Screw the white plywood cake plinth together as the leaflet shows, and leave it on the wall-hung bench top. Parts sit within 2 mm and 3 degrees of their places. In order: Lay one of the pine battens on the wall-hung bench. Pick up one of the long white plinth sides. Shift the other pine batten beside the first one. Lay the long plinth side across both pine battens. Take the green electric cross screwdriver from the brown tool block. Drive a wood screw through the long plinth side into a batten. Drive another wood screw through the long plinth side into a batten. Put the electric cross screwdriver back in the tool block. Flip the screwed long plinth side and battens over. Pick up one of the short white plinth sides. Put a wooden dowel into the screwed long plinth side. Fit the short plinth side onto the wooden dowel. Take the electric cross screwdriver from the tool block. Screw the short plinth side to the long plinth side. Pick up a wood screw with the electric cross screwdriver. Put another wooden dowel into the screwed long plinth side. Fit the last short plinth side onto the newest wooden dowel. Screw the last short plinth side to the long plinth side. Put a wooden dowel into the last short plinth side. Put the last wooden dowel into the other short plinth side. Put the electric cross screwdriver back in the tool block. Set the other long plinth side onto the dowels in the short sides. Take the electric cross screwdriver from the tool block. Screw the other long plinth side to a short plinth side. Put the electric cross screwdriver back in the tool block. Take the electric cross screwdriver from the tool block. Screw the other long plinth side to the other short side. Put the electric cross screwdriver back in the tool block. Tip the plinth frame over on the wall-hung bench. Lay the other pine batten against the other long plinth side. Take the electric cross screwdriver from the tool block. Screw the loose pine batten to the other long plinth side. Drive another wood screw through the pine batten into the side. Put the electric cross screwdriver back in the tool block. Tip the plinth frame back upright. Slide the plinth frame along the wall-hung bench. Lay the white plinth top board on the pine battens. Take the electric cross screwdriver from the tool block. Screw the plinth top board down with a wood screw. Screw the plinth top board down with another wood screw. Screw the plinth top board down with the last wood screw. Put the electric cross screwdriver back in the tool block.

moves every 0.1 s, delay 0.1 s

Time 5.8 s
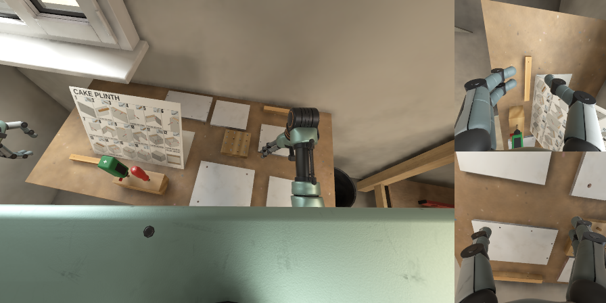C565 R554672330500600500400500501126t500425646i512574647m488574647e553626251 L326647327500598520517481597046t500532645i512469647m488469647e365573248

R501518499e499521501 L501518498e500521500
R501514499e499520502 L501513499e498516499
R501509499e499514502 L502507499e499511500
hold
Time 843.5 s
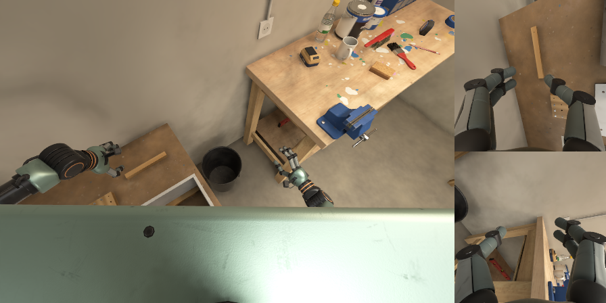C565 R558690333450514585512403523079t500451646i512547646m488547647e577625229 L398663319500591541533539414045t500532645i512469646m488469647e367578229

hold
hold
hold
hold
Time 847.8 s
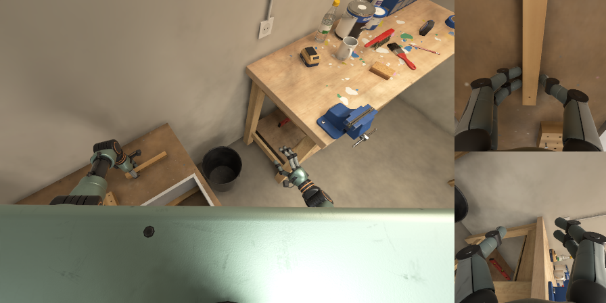C565 R558690334450514585512403523079t500451646i512547646m488547647e577625229 L388719327500600500557500418025t500521645i512478646m488479646e410618264

Lt500495500i500504500m500505500
Lt500501500i500504500m500499500
Lt500498499i500501500m500501499
Lt500485494i500510497m500512496
Lt500471486i500520492m500522491
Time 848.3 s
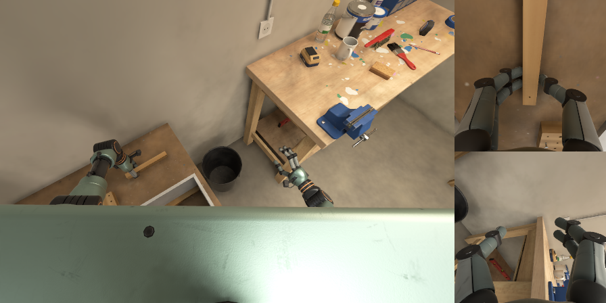C565 R558690334450514585512403523079t500451646i512547646m488547647e577625229 L388719327500600500557500418021t500520646i512481647m488481647e410618264

Lt500464478i500528486m500529486
Lt500466479
Li500528486m500529486
Lt500467480m500530486
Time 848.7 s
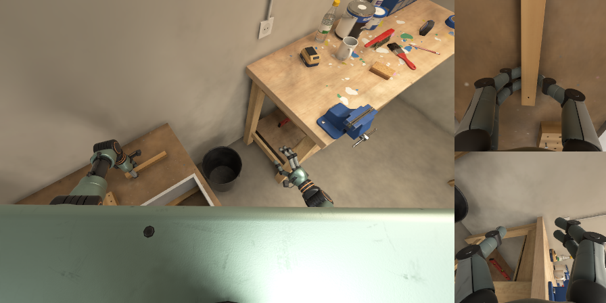C565 R558690334450514585512403523079t500451646i512547646m488547647e577625229 L388719327500600500557500418017t500516644i512482646m488482646e410618264

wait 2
L501491499
L501483499
L500478498
L500477499
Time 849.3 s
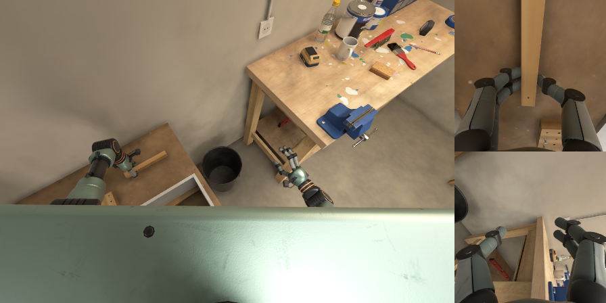C565 R558690334450514585512403523079t500451646i512547646m488547647e577625229 L388714327500600500557500418017t500516644i512482646m488482646e408619259

L500481499
L500487499
L501493499
hold
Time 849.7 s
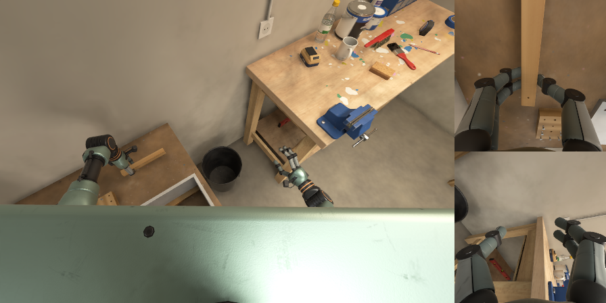C565 R558690334450514585512403523079t500451646i512547646m488547647e577625229 L388708327500600500557500418017t500516644i512482646m488482646e406618256

hold
hold
hold
R497498498501499500500t500508500i500491500m500492500 L502493503500498498500
R494496496503497501500t500512500i500488500m500488500 L506487507500496495500
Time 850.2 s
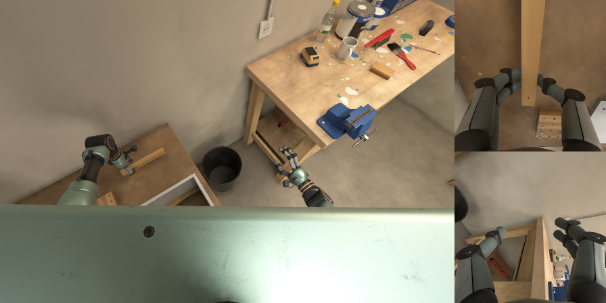C565 R557690334449514585512403523077t500452646i512546646m488546647e577625229 L388707328501600500558499418017t500516644i512482646m488482646e405618257

R491494495504495501500i500488500m500488500 L513482510501493492500
R488492494505493501500t500510500i500490500m500489500 L522479511501492489500
R484490493507492501500t500504500i500495500m500495500 L532478509500492487500t500468482i500529486
R483490491507491502500t500505500i500496500m500496500 L542477508500492484500
